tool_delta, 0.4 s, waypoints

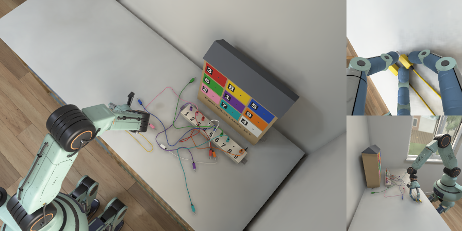R -247 1267 539, -52 72 46, 55 69 -47, 19, tips 0 -18 147, 16 7 146, -15 7 146. Base. Camera 1284, 1 92 38, 100 -1 0

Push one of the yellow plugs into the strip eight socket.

R499505504500500500486t500509500i493498501m506498501
